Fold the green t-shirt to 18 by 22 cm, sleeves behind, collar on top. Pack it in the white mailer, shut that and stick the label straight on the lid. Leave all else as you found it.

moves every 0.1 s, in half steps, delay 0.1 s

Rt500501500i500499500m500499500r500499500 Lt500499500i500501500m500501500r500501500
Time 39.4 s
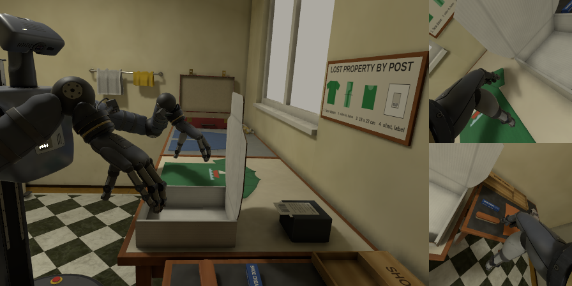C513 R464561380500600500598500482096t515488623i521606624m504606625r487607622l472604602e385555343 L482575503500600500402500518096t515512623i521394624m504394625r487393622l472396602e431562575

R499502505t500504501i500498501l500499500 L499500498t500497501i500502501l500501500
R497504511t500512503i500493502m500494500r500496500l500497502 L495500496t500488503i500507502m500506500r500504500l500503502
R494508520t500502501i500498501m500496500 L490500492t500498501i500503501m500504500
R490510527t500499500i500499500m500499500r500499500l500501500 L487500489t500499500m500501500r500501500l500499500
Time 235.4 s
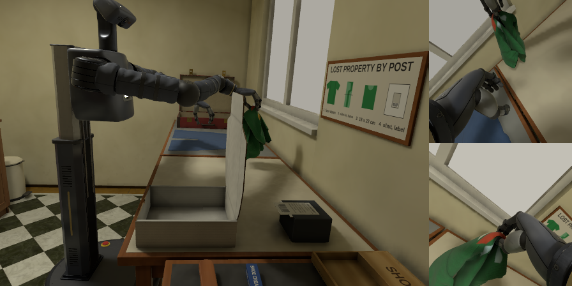C513 R551537591549587506586450512001t517543623i522559625m504558625r487552622l472555609e476517509 L488560625514599499401514507046t515484624i521422625m504422625r488422622l472420610e404506688

R517534482e505486485
R512526481e504492484
Re501496490
R497500499
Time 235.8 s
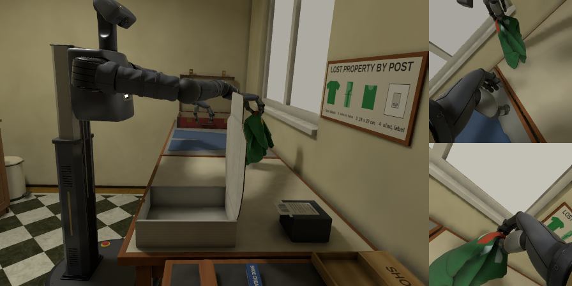C513 R554542588549587507586450512001t517543623i522559625m504558625r487552622l472555609e477514507 L489560625514599499401514507046t515484624i521422625m504422625r488422622l472420610e404506688

hold
hold
hold
hold
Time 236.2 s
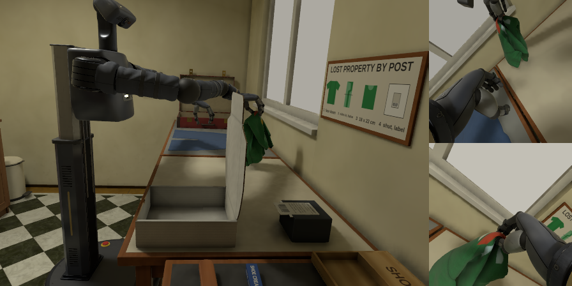C513 R554542589549587507586450512001t517543623i522559625m504558625r487552622l472555609e477514507 L488560625514599499401514507046t515484624i521422625m504422625r488422622l472420610e404506688

R503522482
R505544466
R503550454
R496542451500502500500
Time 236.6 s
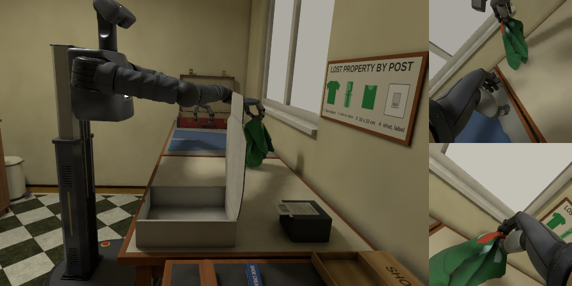C513 R555549583549587506586450512001t517543623i522559625m504558625r487552622l472555609e477519502 L489560625514599499401514507046t515484624i521422625m504422625r488422622l472420610e404506688

R492538451e500518453
R488536453500504500500e498516454
R486538457e496520458
R483540461500502500500e494522464
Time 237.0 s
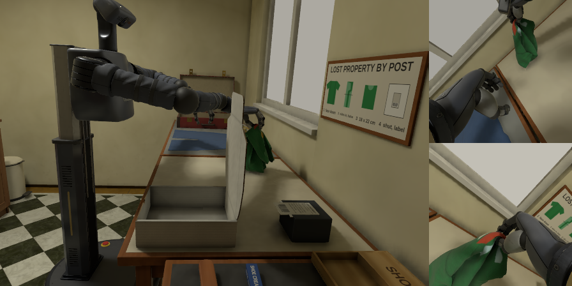C513 R552558572550587505586450510001t517543623i522559625m504558625r487552622l472555609e477523492 L488560625514599499401514507046t515484624i521422625m504422625r488422622l472420610e404506688

R480540467500504500500e493522469
R476542472e492524475
R471544475500502500500e490528476
R466546478500502500500e490524476
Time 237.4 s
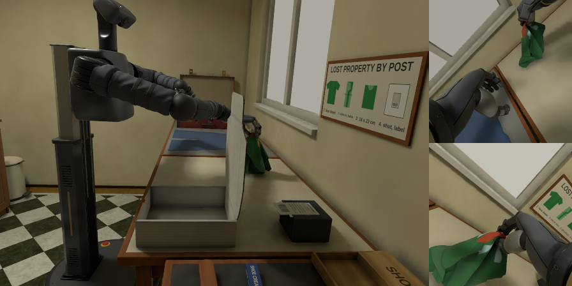C513 R548566567550587505586450508001t517543623i522559625m504558625r487552622l472555609e475527487 L489560625514599499401514507046t515484624i521422625m504422625r488422622l472420610e404506688

R463544478499502498500
R460544480499502498500
R458546481
R458544481500502500500i498482493m501490496
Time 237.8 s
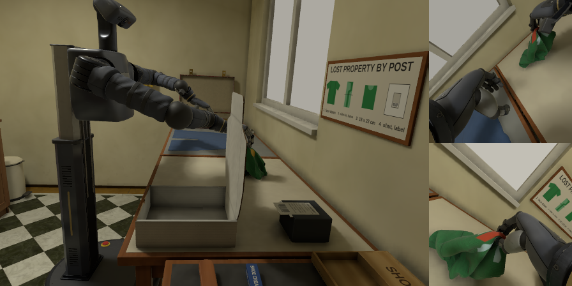C513 R540576562551586504586449507001t517543623i522559625m504558626r487552622l472555609e473533481 L489560625514599499401514507046t515484624i521422625m504422625r488422622l472420610e404506688

R460544480
R461544482501500497500e485524483
R462544483l500499500e486522485
R461542486
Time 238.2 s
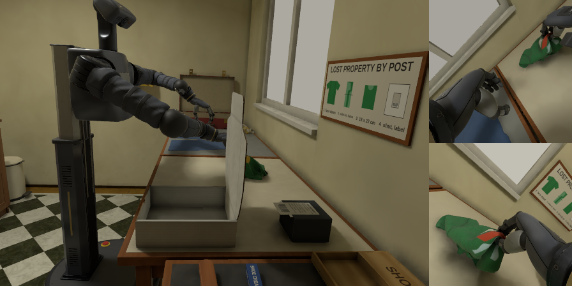C513 R530587558552585504585448506001t517543623i521559626m504558626r487552622l472554609e468540476 L488560625514599499401514507046t515484624i521422625m504422625r488422622l472420610e404506688

R464538487
R468532489499500498500
R474524492
R482516494
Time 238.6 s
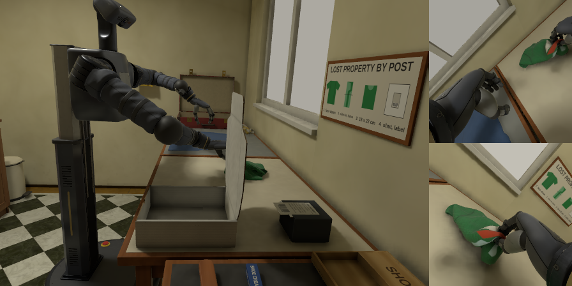C513 R523593555553585503585447506001t517543623i521559626m504558626r487552622l472554609e466544474 L488560625514599499401514507046t515484624i521422625m504422625r488422622l472420610e404506688

R491510496
hold
hold
hold
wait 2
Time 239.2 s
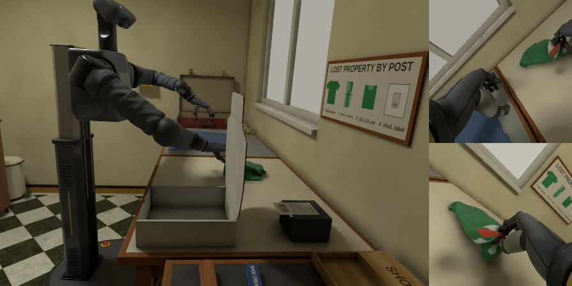C513 R522595555553585503585447506001t517543623i521559626m504558626r487552622l472554609e465546474 L488560625514599499401514507046t515484624i521422625m504422625r488422622l472420610e404506688

hold
R499498503 L506500499
R499498505 L515502498500502500500
R497500511502502499500 L526504496501504502500
R497500514 L532506495499506503500
R493500516e504498514 L540510492499508503500
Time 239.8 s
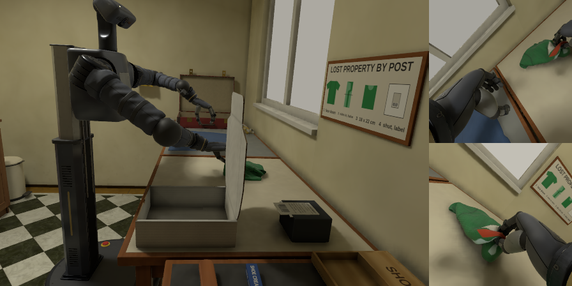C513 R522595556553585503585447506001t517543623i521559626m504558626r487552622l472554609e465546475 L492561624513599499401513509046t515484624i521422625m504422625r488422622l472420610e407507687

R493500516 L544510492501508502500
R496500516 L544512492501508502500
R493500516 L543512490501508502500
R493502516 L543514490501508502500
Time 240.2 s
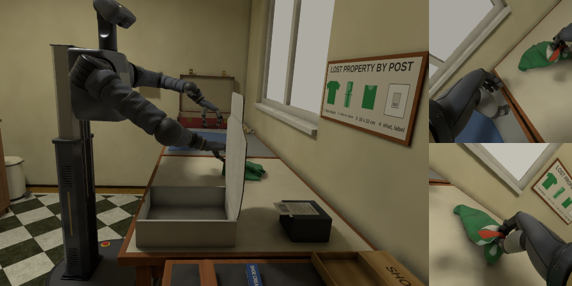C513 R520595559553585503585447505001t517543623i521559626m504558626r487552622l472554609e465547478 L501563623511599498402511515046t515484624i521422625m504422625r488422622l472420610e415510686

R492504514 L543516490501510502500
R494506513 L543518490501510502500
R494508513 L540518490499508503500
R494512513 L539518488501508502500
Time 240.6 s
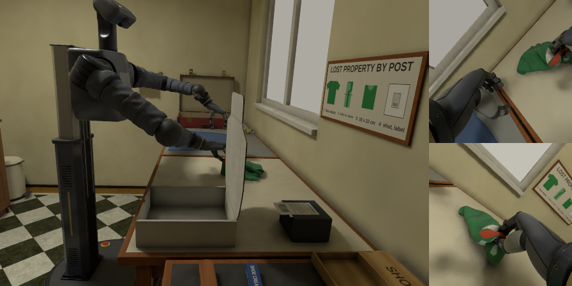C513 R519595563553585504584447505001t517543623i521559626m504558626r487552622l472554609e465548481 L510567621509600498403509522046t515484624i521422625m504422625r488422622l472420610e424514683

R491512512 L539520488501510502500
R491512512 L541522487501510502500
R495512510 L541522487501508502500
R494512509 L538522486501508502500
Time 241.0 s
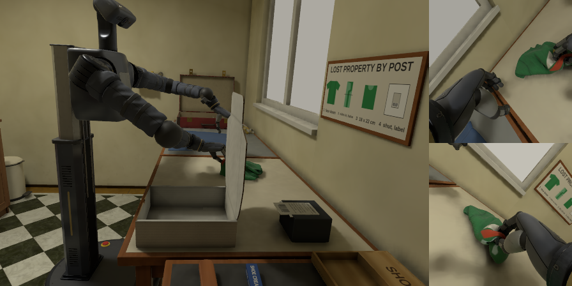C513 R517598566553585503585447505001t517543623i521559626m504558626r487552622l472554609e464550484 L519571618507600498404507529046t515484624i521422625m504422625r488422622l472420610e432518679

R492510510 L538522486501508502500e536508478
R492510510 L537524484501510502500e534504479
R494510509 L536524486501510502500e532508479
R494510506e500500507 L532522488501508502500
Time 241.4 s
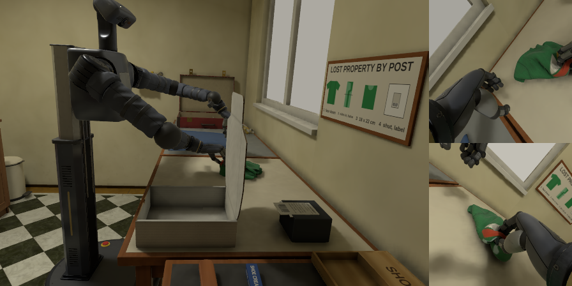C513 R516600568553585503584447505001t517543623i521559626m504558626r487552622l472554609e463552486 L527576615505600498407505535046t515484624i521422625m504422625r488422622l472420610e440520674

R496508505 L528520488501506502500
R496506505 L520516490
L515510493500502500500
R498502501 L507504496
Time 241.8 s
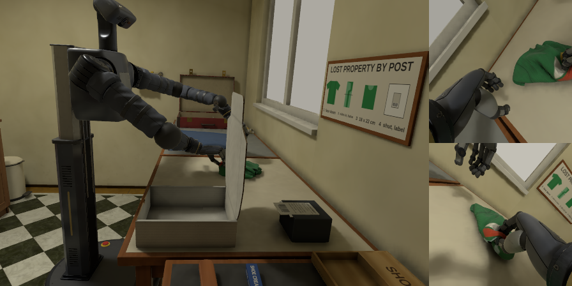C513 R515602569553585503585447505001t517543623i521559626m504558626r487552622l472554609e463552488 L534581612503600499408503540046t515484624i521422625m504422625r488422622l472420610e446522669

hold
hold
hold
hold
L505500497500498500500
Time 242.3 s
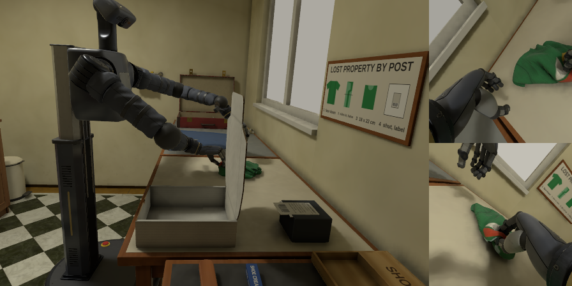C513 R515603569553585503584447505001t517543623i521559626m504558626r487552622l472554609e463552488 L534581612503600499408504540046t515484624i521422625m504422625r488422622l472420610e447522669

L511502491501496502500i500501500m500501500r500501500l500501500
L516504483501494502500
L520508479501490502500t501498500
L525510476500488504500t500499500i500501500m500501500
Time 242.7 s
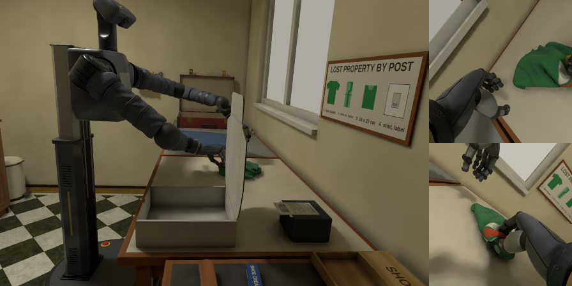C513 R515603569553585503584447505001t517543623i521559626m504558626r487552622l472554609e463552488 L537582609502600499407503537046t515484624i521423625m504423625r488422622l472421610e449523667

L528512474500488504500t500499500r500501500l500501500
L529512471502488503500t500495500i500503500m500502500
L527512472502488503500t500498500i500502500r500502500l500502500
L527514472500488504500t501494500i500504500m500502500
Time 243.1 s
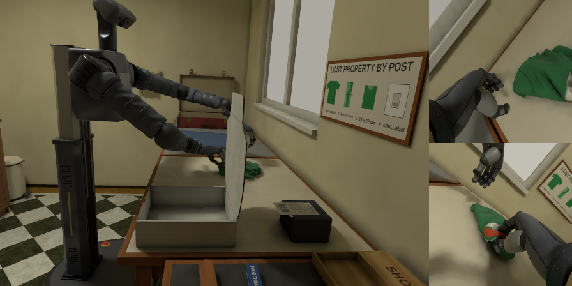C513 R515603569553585503584447505001t517543623i521559626m504558626r487552622l472554609e463552488 L544585603498600500404498527040t515480624i521425625m504425625r488424622l472422609e457526657

L527516472500488504500t500501500i500501500m501500500r500502500
L526516473502488503500t500501500m500501500l500501500
L526516473502488503500
L526516470501486506500
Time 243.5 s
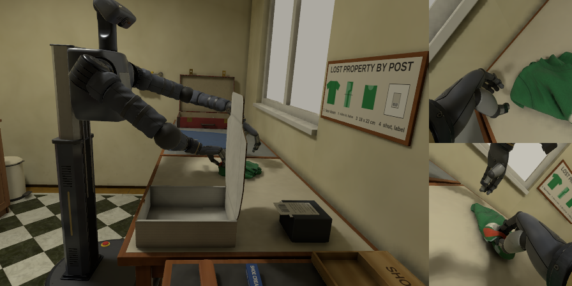C513 R515603569553585503584447505001t517543623i521559626m504558626r487552622l472554609e463552488 L549589598495600501402495519039t515480624i521427625m504426625r488425622l472423609e462527650

L527516467501486506500t500499500i500501500l500501500
L528518465501488506500t500499500i499500500
L527520467501488506500i500501500r500501500
L523522472500490504500
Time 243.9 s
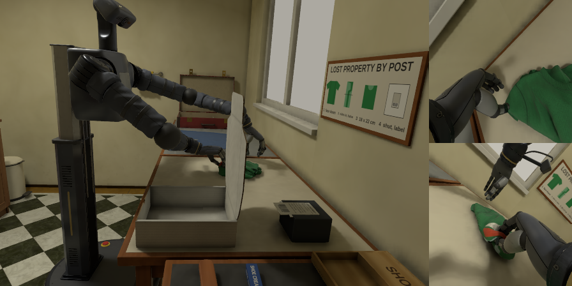C513 R515603569553585503584447505001t517543623i521559626m504558626r487552622l472554609e463552488 L555593589489599501401489508038t515479624i521427625m504426625r488426622l472424609e469529635

L517524478499492503500
L509530488501494502500
L503532493500494500500
L501534497i500499500
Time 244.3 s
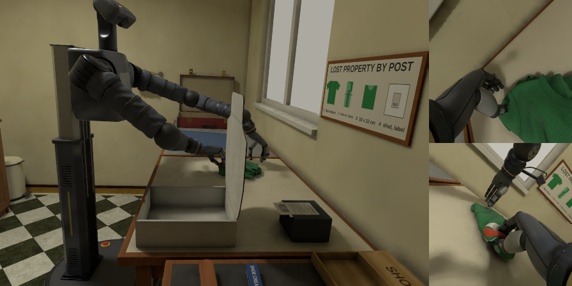C513 R515603569553585503584447505001t517543623i521559626m504558626r487552622l472554609e463552488 L558598586487599500401487503038t515479624i521427625m504426625r488426622l472424609e471531628

L499532498502498499500
L497526499
L497518499500500500500
hold
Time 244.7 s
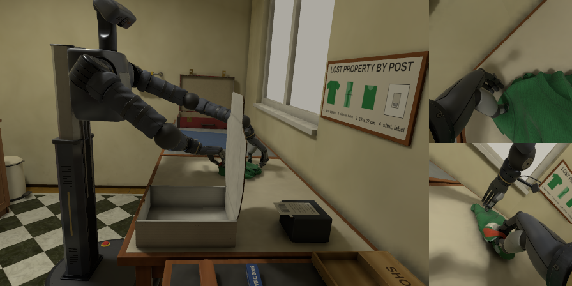C513 R515603569553585503585447505001t517543623i521559626m504558626r487552622l472554609e463552488 L557605586488599500401488502038t515479624i521427625m504426625r488426622l472424609e471534625

L500502500
hold
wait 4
L497502499501500502500t500498500i500503500m500502500r500502500l500502500
L496502500500500504500t500496500i500502500m500501500r500506500l500506500
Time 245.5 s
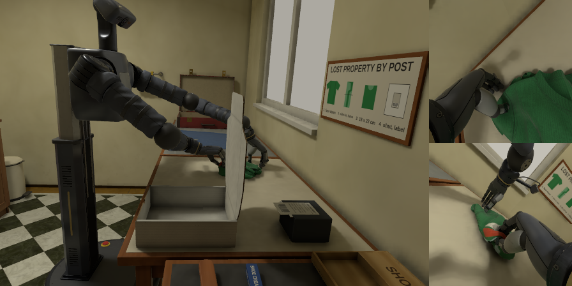C513 R515603569553585503584447505001t517543623i521559626m504558626r487552622l472554609e463552488 L557605586487599500401487502038t515479624i521427625m504426625r488426622l472424609e471534624

L495502499499500505500t501487498i500507499m500503500
L495500499499500505500t500496500i500505500m500505500l500504500
L496502500501500506500t500499500
L496500500501500506500t500499500m500501500r500504500l500504500
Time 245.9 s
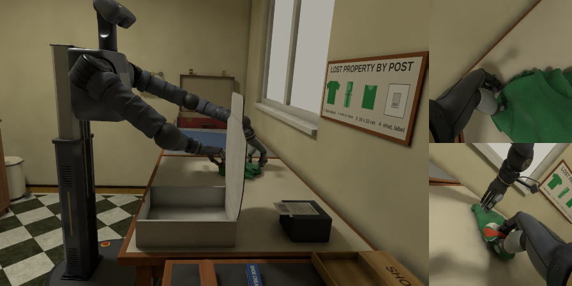C513 R515603569553585503584447505001t517543623i521559626m504558626r487552622l472554609e463552488 L556606586484599500401484502025t516471623i521433625m504430625r488432622l472430610e471534624

L496500498500500504500t501488497i500506498m500502499r500504500l500504500
L497500499500500504500t500498501i500504500m500505500
L497502502499500505500t499501501m500504500
L497502502499500505500t499502502i500502501m500504501r500502500l501502500
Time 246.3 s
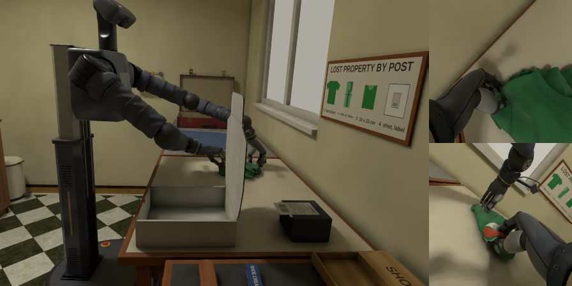C513 R515603569553585503584447505001t517543623i521559626m504558626r487552622l472554609e463552488 L555606586479598500402479502016t516467624i521437625m504435625r488436622l472434610e472534622

L496502500501500506500t500496499i500502499m500501500r500505500l501505500
L497500499501500506500t501484495i499508498m500504499r500505500l500505500
L497500499500500504500t503474490i499513495m500507497r500505500l500505500
L497500499500500504500t503477490i499512496m500507497
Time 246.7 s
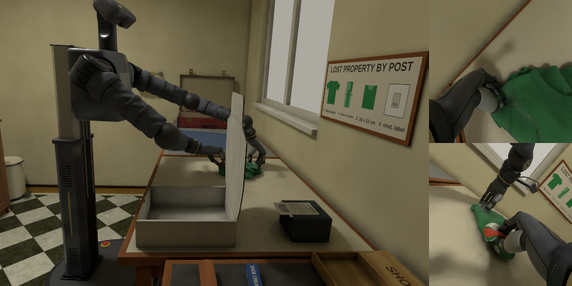C513 R515603569553585503584447505001t517543623i521559626m504558626r487552622l472554609e463552488 L554606586476597500403476502009t516463623i521441624m504438625r488440622l473438610e472534620

L497500499499500505500t502483492i500511496
L497498499500500507500m501504499r500501500l500501500
L497498499501500506500r500501500l500501500
L497500499500500504500t502484493i499513495m500504499r500502500l500502500
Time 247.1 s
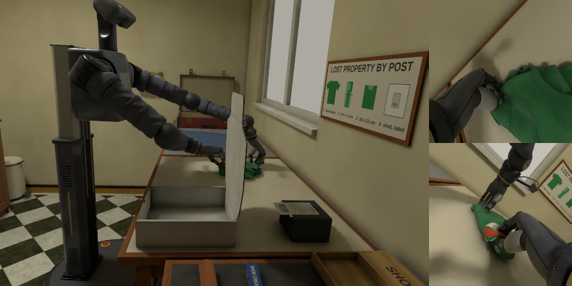C513 R515603569553585503584447505001t517543623i521559626m504558626r487552622l472554609e463552488 L553606586471596500404471502000t516455620i522441625m504442623r488443622l472441610e473533617

Li499514495
hold
Lt502484493i498515495m501504499r500501500l500501500
Lt502484492r500501500
Lt502483492i498516494m500505498r500502500l500501500
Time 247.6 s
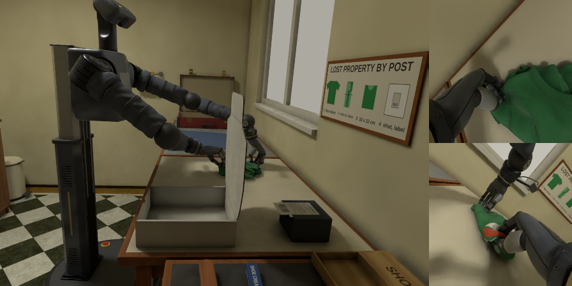C513 R515603569553585503584447505001t517543623i521559626m504558626r487552622l472554609e463552488 L553606586469595500405469502000t516454621i521441625m504444624r488446622l472444610e473533617

Lm500505498l500502500
Lt503482492
Li499517494
hold
Lt503482491m501506498r500501500
Li500518493l500501500
Lt503481491
hold
Lm500506497r500501499
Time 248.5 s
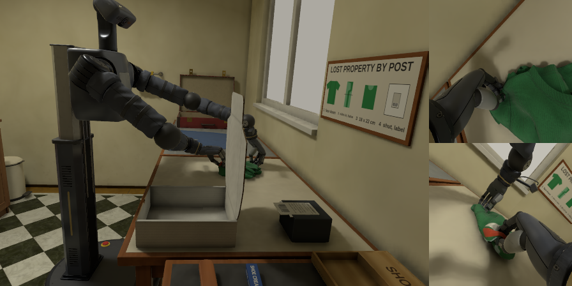C513 R515603569553585503584447505001t517543623i521559626m504558626r487552622l472554609e463552488 L553606586469595500405469502000t516454622i522441626m505444625r488448622l472446610e473533617

hold
L500496500
L498492501500498500500
L499488503501498497500
L497482507501498497500e499488526
L496478509500496496500
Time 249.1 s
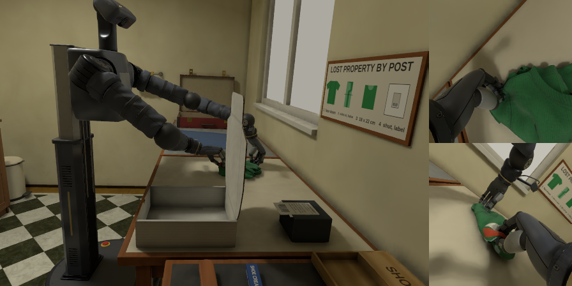C513 R515603569553585503585447505001t517543623i521559626m504558626r487552622l472554609e463552488 L553604586471596501404471501000t516454622i522441626m504444624r488449621l472447610e473532620

L496476512500496496500
L493478511500498496500
L494480513501498497500
L492482514501496497500
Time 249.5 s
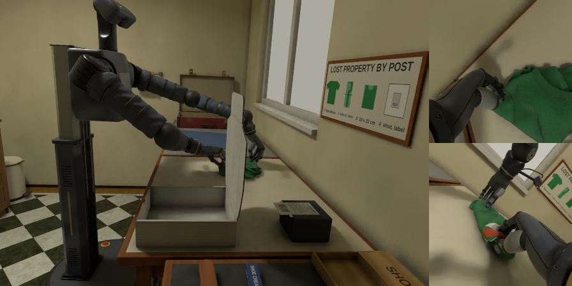C513 R515603569553585503584447505001t517543623i521559626m504558626r487552622l472554609e463552488 L552600589474597500403474499000t516454622i522441626m504444624r488449621l472447610e472530628

L492484514501496497500
L490486518501498497500
L489486521499498498500
L489486521499498498500
